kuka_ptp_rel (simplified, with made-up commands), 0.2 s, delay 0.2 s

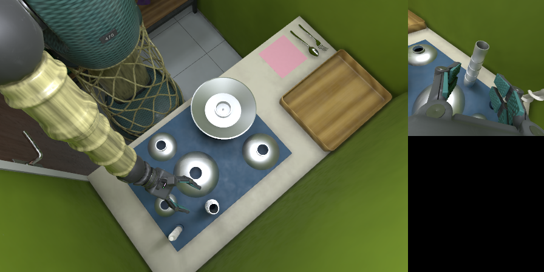R joints 134 -7 -1 125 153 -46 11, 745 -119 238, 71 33 -62, 41 -91 0, 72. Torso joints 752. Camera 780 -78 1116, -18 15 -97, 63 78 0

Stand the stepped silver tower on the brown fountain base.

PTP_REL {A1 -1.22, A2 -0.78, A3 0.55, A4 -2.82, A5 0.44, A6 1.62, A7 0.42}
